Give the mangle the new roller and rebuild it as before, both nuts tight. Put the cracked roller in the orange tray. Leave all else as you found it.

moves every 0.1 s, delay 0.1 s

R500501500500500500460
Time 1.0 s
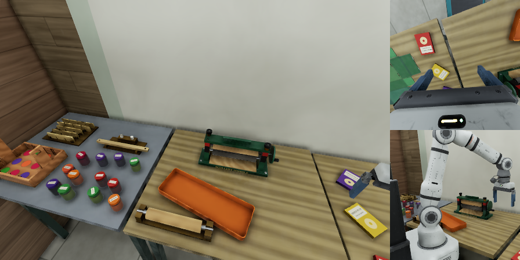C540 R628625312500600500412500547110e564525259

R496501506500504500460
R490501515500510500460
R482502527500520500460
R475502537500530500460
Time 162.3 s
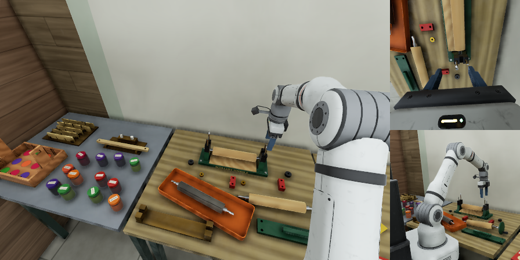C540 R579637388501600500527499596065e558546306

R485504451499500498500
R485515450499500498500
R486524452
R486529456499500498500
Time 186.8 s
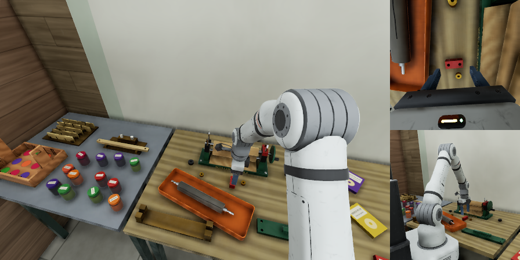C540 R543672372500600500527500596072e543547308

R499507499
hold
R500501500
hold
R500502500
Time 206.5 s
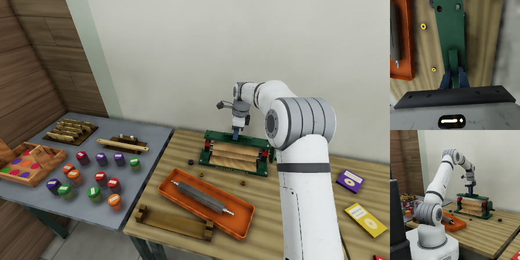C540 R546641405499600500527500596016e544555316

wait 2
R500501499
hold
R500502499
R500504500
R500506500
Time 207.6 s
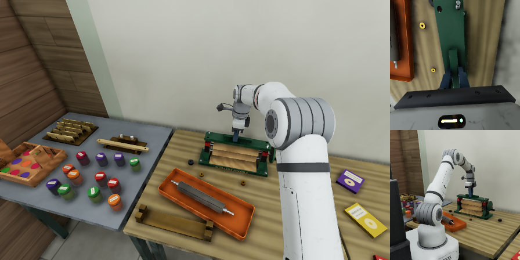C540 R547644405499600500527500596016e545556317

R500506499
R500506499
R500505499
R500503500
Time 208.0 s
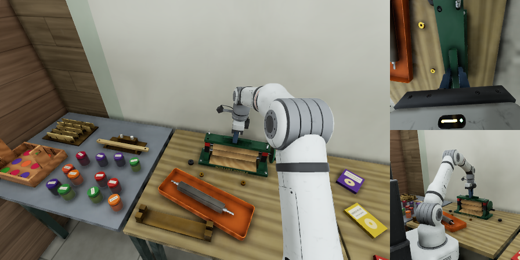C540 R547646404499600500527500596016e545556317

hold
hold
hold
R500502500500499501525
hold
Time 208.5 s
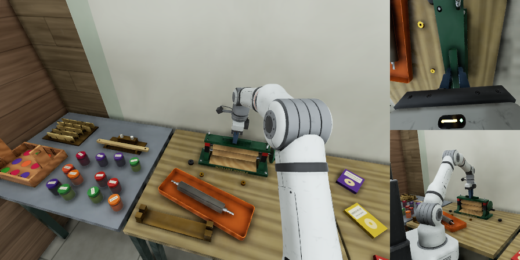C540 R547646405500600500527500596016e544557317

hold
hold
hold
hold
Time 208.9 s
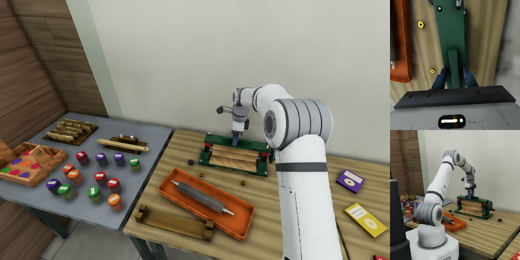C540 R547647405500600500526500596041e545557318

R500496500
R500486500
R495480497
R485480491
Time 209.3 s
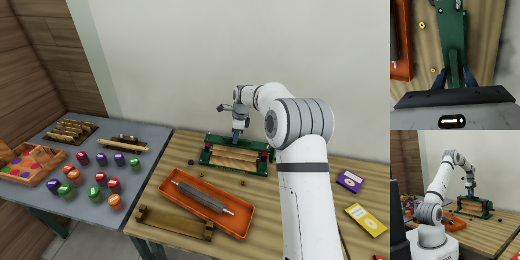C540 R547643405499600500526500596041e545556317

R472487485
R462497479
R456506476
R454513476
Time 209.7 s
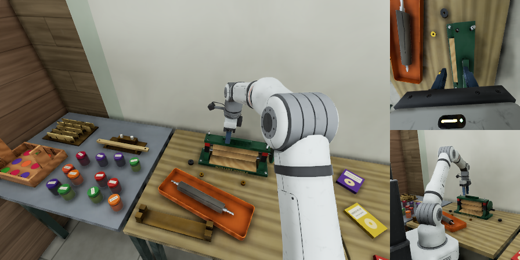C540 R534639398500600500526500596041e540551312

R456520477
R459527478
R465534480
R470541484
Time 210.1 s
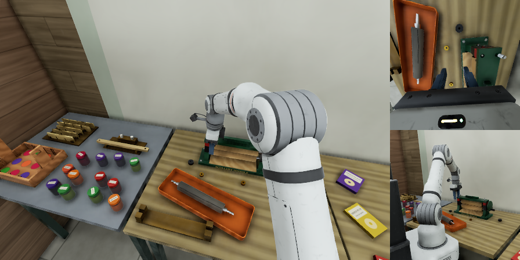C540 R516648390500600500526500596041e532548308

R478547488500500500500
R484550492
R490547494
R495540497
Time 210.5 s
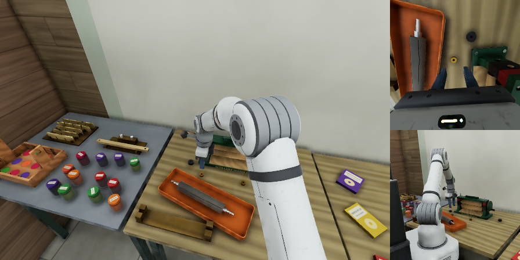C540 R508666385500600500526500596041e526553312

R499529499
R500518500
R500510500
hold
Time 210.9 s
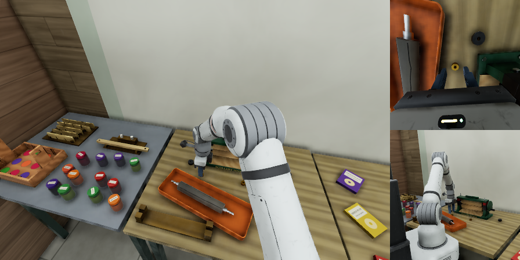C540 R507677385500600500526500596041e524558316

hold
hold
R500509500
R499517500
R499519500
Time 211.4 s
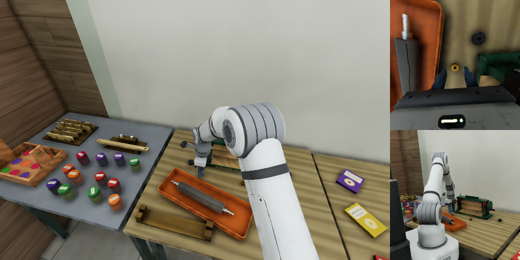C540 R507678385500600500526500596041e524559317

R499514501
R500507500
hold
hold
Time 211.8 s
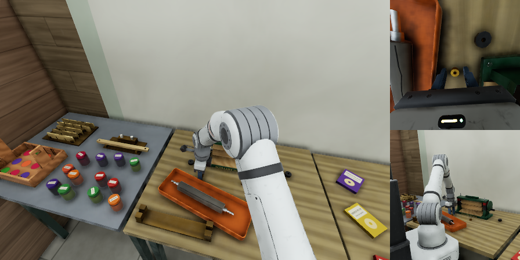C540 R507684385500600500526500596041e523562320

R500501500500500500469
hold
hold
hold
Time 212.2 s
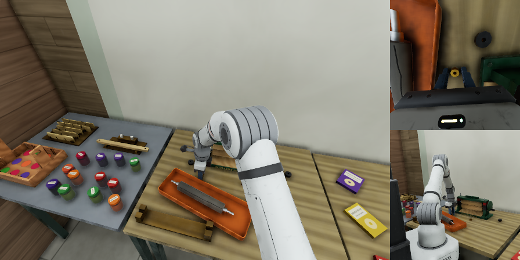C540 R507684385500600500526500596027e523563320

hold
hold
R500499500
R500491500
R500480500
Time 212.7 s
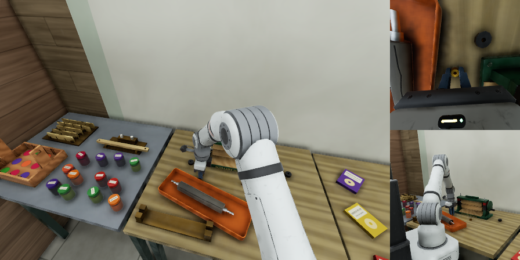C540 R507684385500600500526500596019e523562319

R501466502
R501456504
R503451508
R504451512
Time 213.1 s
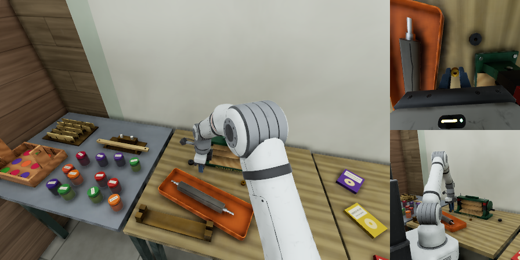C540 R507671386500600500526500596019e524556315

R506453518
R506455523
R508459528
R510463533
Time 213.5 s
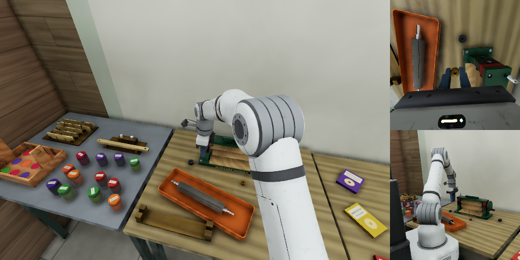C540 R509651393500600500526500597019e527552311

R512469539
R512475541
R511485539
R510494533
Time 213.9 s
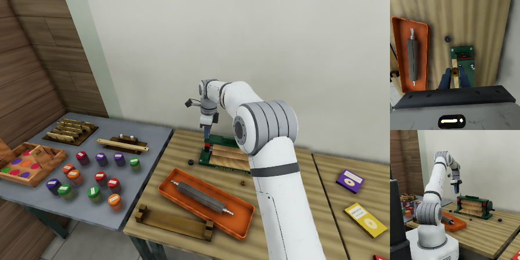C540 R514637407500600500526500596019e529559318

R506506521
R503514510
R501512503
hold
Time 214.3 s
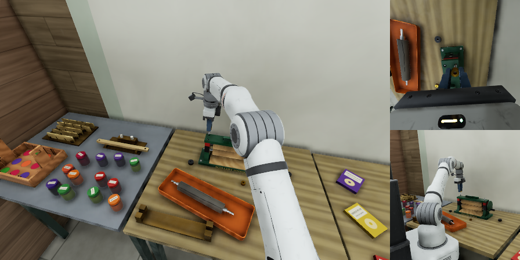C540 R517638417500600500526500597019e530569326

hold
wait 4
R499501499
R499502499
R499504499
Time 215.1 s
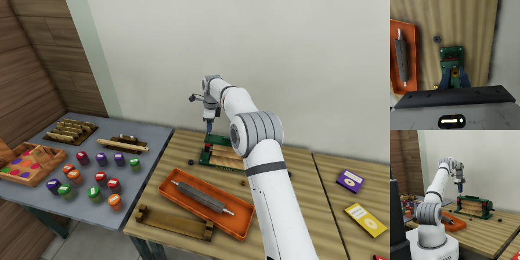C540 R517639417500600500526500597019e530569326

R499506499
R499507500
R500507500
R500507500
